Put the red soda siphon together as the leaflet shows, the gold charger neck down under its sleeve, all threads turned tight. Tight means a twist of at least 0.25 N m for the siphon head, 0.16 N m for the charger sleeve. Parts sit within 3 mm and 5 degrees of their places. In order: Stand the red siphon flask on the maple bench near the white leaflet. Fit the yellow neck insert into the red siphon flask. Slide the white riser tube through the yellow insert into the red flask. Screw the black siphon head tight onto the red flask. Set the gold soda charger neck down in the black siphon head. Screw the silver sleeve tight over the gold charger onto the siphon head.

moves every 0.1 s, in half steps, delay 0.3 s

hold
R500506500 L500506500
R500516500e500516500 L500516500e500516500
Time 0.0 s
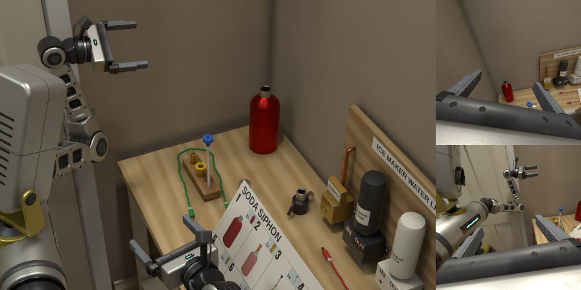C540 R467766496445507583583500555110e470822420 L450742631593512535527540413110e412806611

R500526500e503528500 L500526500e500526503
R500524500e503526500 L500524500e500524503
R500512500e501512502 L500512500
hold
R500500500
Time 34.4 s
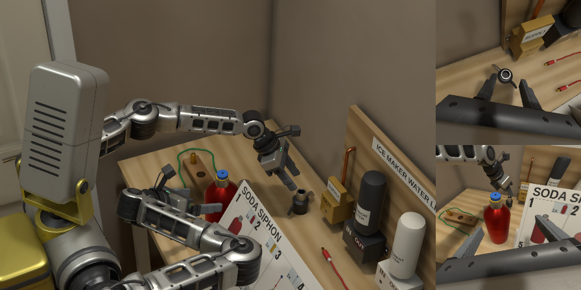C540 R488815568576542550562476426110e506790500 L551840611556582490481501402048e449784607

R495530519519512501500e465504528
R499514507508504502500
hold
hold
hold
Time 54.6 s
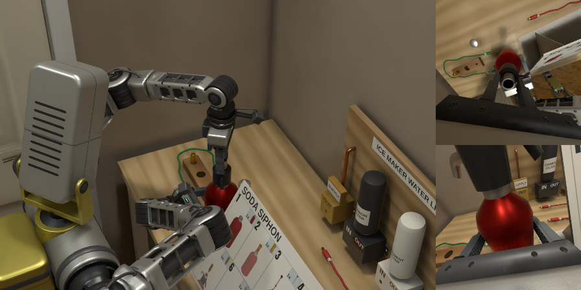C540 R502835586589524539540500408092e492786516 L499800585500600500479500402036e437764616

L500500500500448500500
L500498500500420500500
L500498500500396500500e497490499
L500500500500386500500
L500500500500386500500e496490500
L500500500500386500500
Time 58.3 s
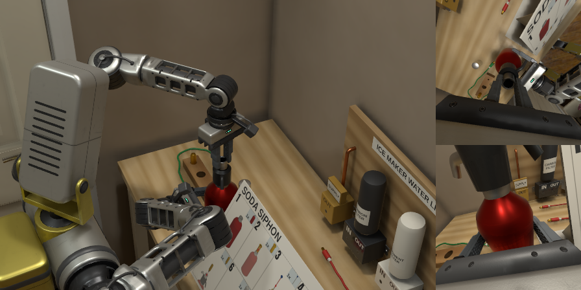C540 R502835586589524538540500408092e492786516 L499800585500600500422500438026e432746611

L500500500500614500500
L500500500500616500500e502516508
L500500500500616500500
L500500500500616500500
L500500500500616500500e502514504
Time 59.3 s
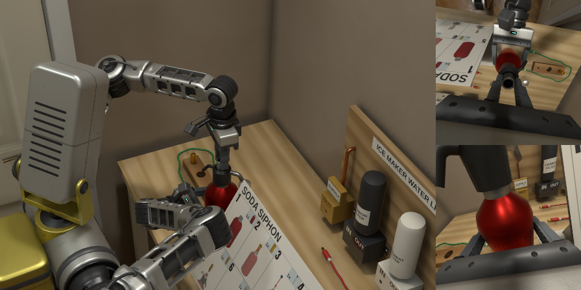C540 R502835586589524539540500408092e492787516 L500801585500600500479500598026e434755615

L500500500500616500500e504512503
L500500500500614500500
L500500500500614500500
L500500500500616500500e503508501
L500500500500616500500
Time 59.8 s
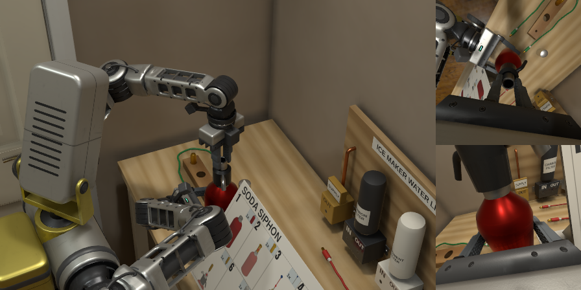C540 R502835586589524539540500408092e492786516 L500801585500600500577500564026e435759615

L500500500500616500500
L500500500500616500500e503508501
L500500500500616500500
L500500500500616500500
L500500500500614500500e503510501
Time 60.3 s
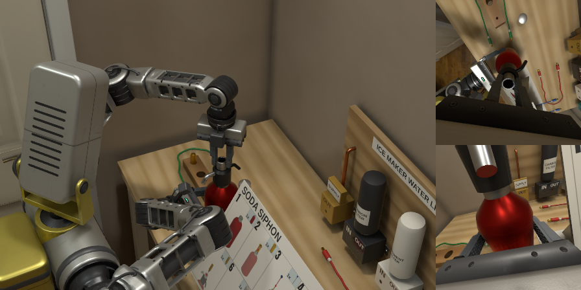C540 R502835586589524539540500408092e492786516 L499801585500600500592500461026e436762616

L500500500500610500500
L500500500500592500500
L500500500500566500536e500500500
L500500500500536500500
hold
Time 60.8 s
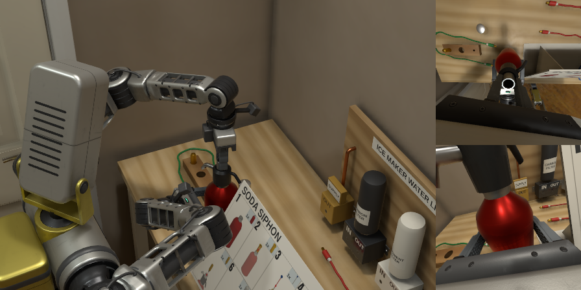C540 R502835586589524539540500408092e492786516 L499801585500600500509500400026e437765616

hold
hold
hold
L499500498500462500500
L500500500500420500500
L500502500500398500500e496492500
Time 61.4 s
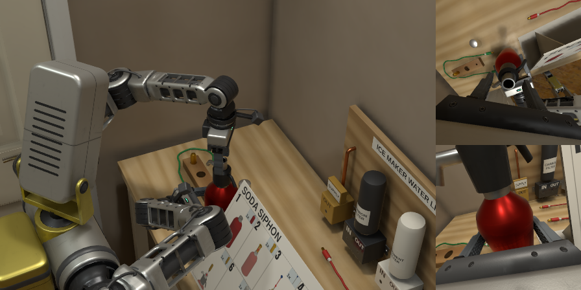C540 R502835586589524539540500408092e492786516 L499801585500600500478500402062e437765616

L500502500500388500500
L500502500500382500500
L500502500500382500500e496490500
L500502500500382500500
L500502500500380500500
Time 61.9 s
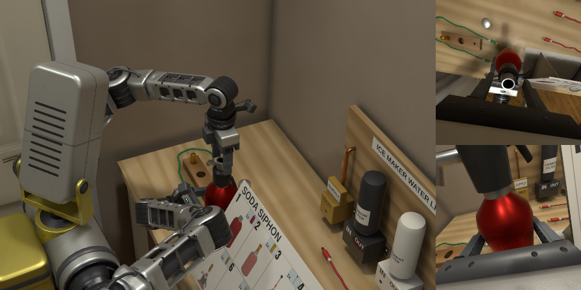C540 R502835586589524539540500408092e492787516 L499801585500600500547500412062e437764616

L500502500500380500500e497488499
L500502500500382500500
L500502500500382500500e496486497
L500502500498382501500
L500500500498382501500
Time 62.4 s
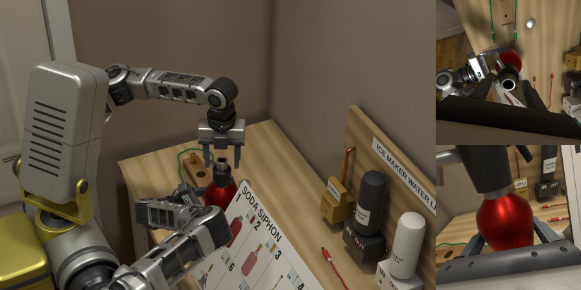C540 R502835586589524539540500408092e492786516 L500802585500600500600500505062e436761616

L498502501500382500500e496486497
L500502500500382500500
L500502500500382500500
L500502500500380500500e497482495
L500502500500380500500
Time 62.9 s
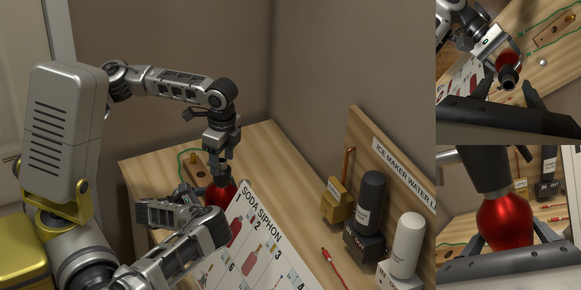C540 R502835586589524538540500408092e492786516 L499802585500600500540500592062e435758616

L500502500498382501500
L500502500498382501500e497484495
L500502500500382500500
L500500500500382500500
L500502500500382500500e497484495
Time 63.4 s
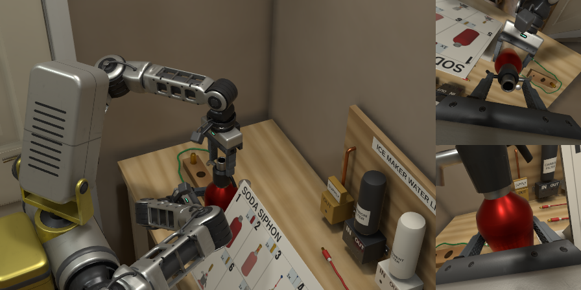C540 R502835586589524539540500408092e492786516 L499803585500600500435500576062e434755615

L500502500500382500500
L499508498500392500500
L500514500500410500500e499490494
L500518500500446500500e500494496
L500518500
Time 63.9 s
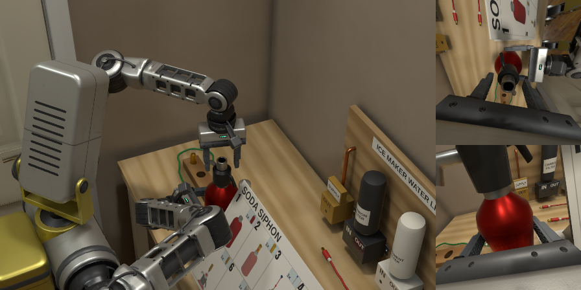C540 R502835586589524539540500408092e492786516 L499803585500600500403500474062e433750613

L500514500
L500508500500500500477
hold
hold
hold
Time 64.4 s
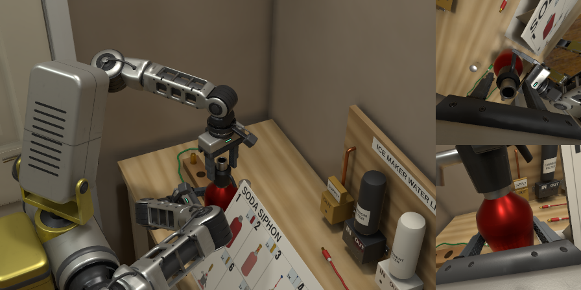C540 R502835586589524539540500408092e492786516 L499808585500600500423500436062e433749613

hold
hold
hold
hold
L498500501500526500504
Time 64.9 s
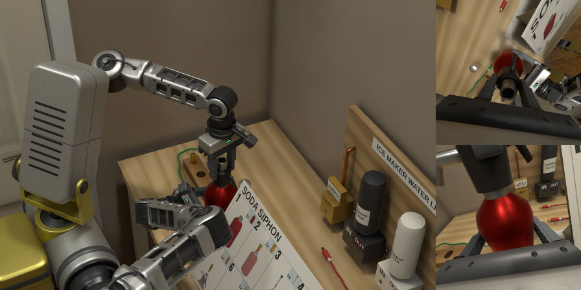C540 R502835586589524538540500408092e492786516 L500808585500600500423500436046e433750613

L498500501500554500500
L500500500500582500500
L500500500500604500500e503512505
L500500500500616500500
L500500500500618500500
L500500500500616500500e502512504
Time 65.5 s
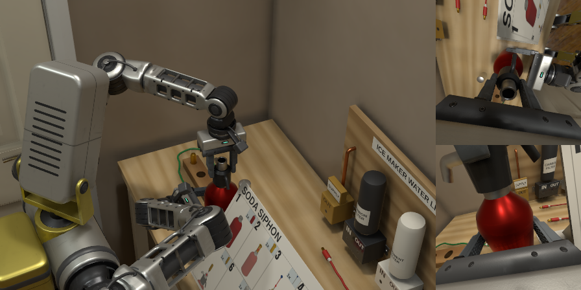C540 R502835586589524539540500408092e492786516 L500808585500600500402500478046e433752614

L500500500500616500500
L500500500500618500500
L500500500500618500500e502512504
L500500500500618500500
L500500500500618500500
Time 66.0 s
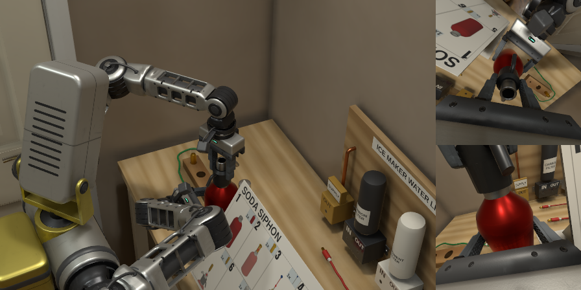C540 R502835586589524539540500408092e492786516 L499808585500600500437500577046e434756615

L500500500500618500500e502512504
L500500500500614500500
L500500500500602500500
L500500500500588500500
L499500498500570500500e500502500
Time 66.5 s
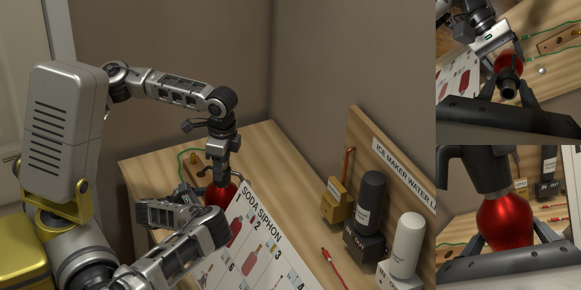C540 R502835586589524539540500408092e492786516 L499808585500600500542500591046e435760616

L500500500500554500500
L501500497500534500500
hold
hold
L499500498500502500490
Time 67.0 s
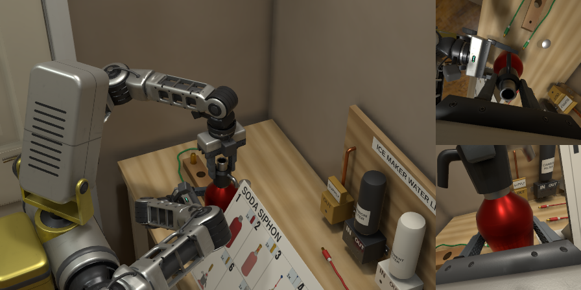C540 R503835586590524537538500408092e491787516 L499808585500600500588500547046e435762617

hold
L500500500
hold
L500500500498504501500
L500500500500516500500
L499500498500528500500
L499500498500536500500
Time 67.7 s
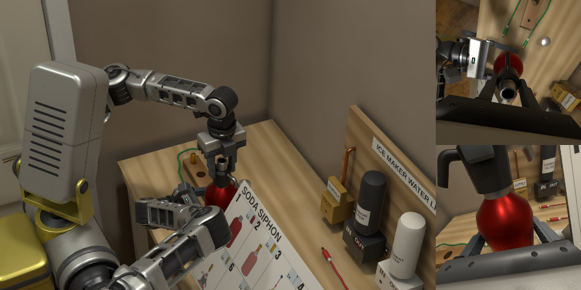C540 R502835586589524538539500408092e492787516 L499808585500600500589500545045e435762617

L499500498500534500500
L499500498500524500500
hold
hold
L500500500498510501517
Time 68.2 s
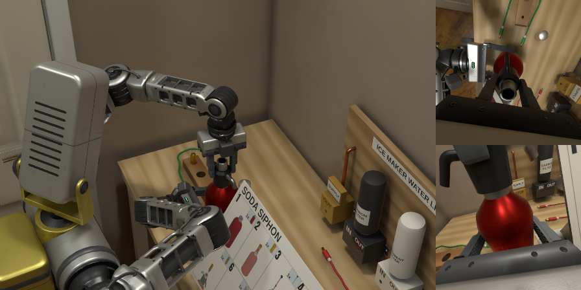C540 R503835586591524535536500407092e491787517 L500808585500600500595500530045e435763617

hold
L500500500
hold
L500496500
L500478500
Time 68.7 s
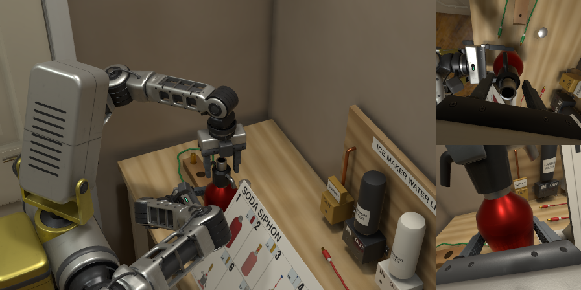C540 R502835587589524539540500408092e492787516 L500808585500600500597500525062e435763617

L500458500
L500446500
L500446504e499468489
L501458518502500499500e495478496
L501476536504498500500e494490501
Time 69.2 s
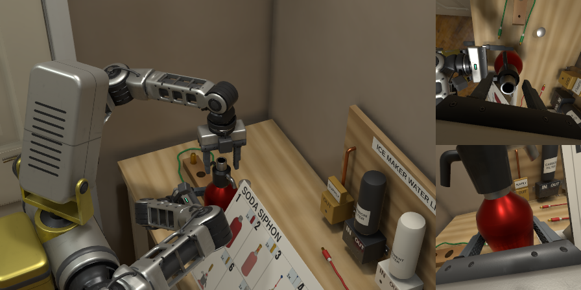C540 R502835587589524539540500408092e492786516 L499804585500600500597500523062e435761616

L500500571515488503500e489496506
L498520599525480504476e487500509
L493536616531476506500e486506512
L488548619533472507500e487514514
L484556616531468506500e490522515
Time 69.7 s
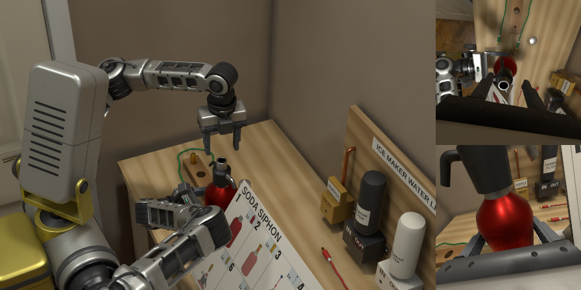C540 R502835586589524539540500408092e492786516 L499795594499600505596500527062e434757615

L481562611525468504500e488524516
L477570604518468504500
L473574595514466504500
L469580588507466505500
L467584580501466506500
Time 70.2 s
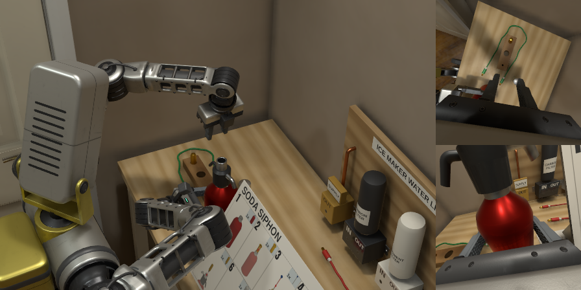C540 R502835586589524539540500408092e492786516 L495808625488595530586495551038e431761619

L464588568498466508500
L466586555498468508500
L474568535497476506500e515532494
L484548516497486504500
L492524507501492502500
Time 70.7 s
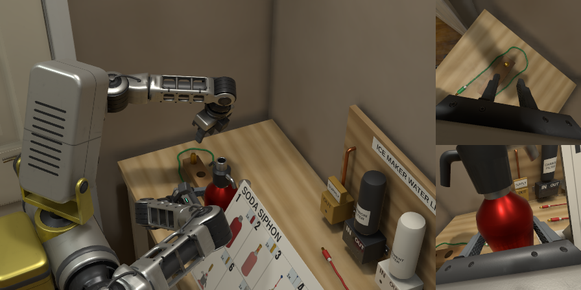C540 R502835586589524539540500408092e492786516 L486831649472592528565497576038e431773622

L498508501500498500500
hold
hold
hold
hold
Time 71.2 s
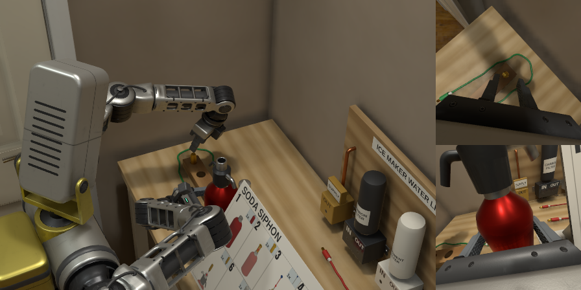C540 R502835586589524539540500408092e492786516 L482842654465591522554500584038e433779621

hold
L494516501500498500500
L487534501500496500500
L484546500
L485546502
L490536503
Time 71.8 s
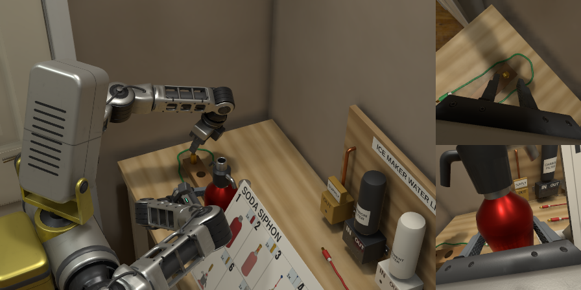C540 R502835586589524539540500408092e492786516 L481845654466591522554500584038e433779621

L496528502
L498522501
L498516501
L498508501
hold
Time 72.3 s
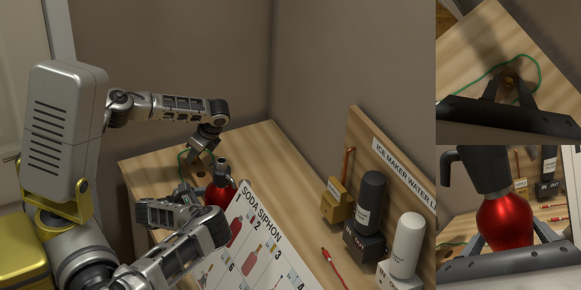C540 R502835586589524539540500408092e492786516 L478855654465591521553500585038e431784622

hold
L500500500500498500474
hold
hold
hold
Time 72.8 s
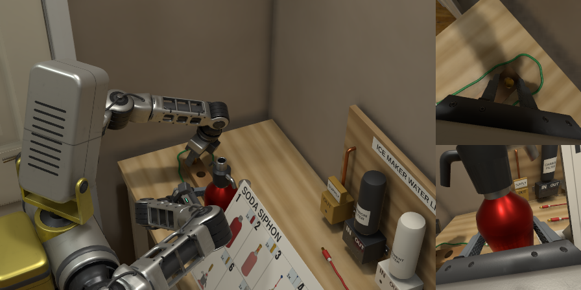C540 R502835586589524539540500408092e492786516 L478856654465591521553500585038e431785622

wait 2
L502480499
L502458499
L502448499
L504450498500502500500
L518446492499508498500e505470497
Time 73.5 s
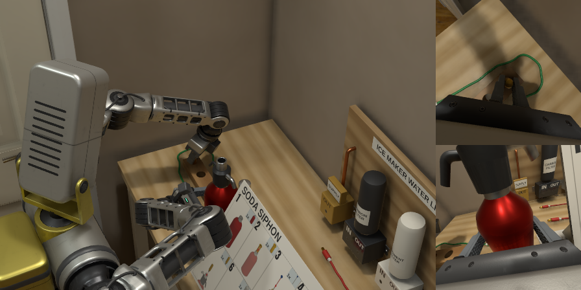C540 R502835586589524539540500408092e492786516 L478855654465591521553500585017e431785622

L535440481498516496500e511462491
L552428467498532492500
L563418456498550488500
L564416446497560486500
L562416438499560487500
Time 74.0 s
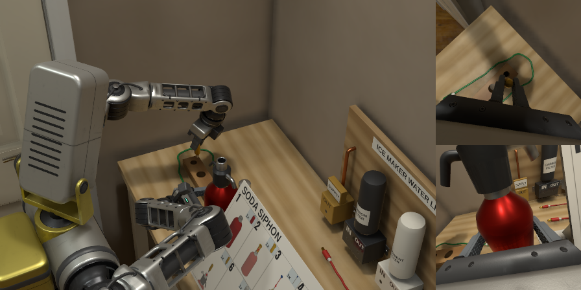C540 R502835586589524539540500408092e492786516 L482840652468592523558500582017e431777622

L558418431501560490500
L552420425503558494500
L547424419507556496500e510458481
L542426415508556498500e514456476
L535428410507556501500e518462474
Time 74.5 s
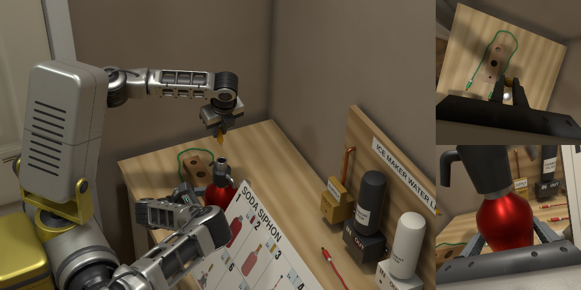C540 R502835586589524539540500408092e492786516 L499817637494594532591492541017e431766621

L528432407506554503500e520464471
L524436402506550506500e525466466
L517440399507548508500e525466463
L509446401507546508500e521466463
L503454407507542508500
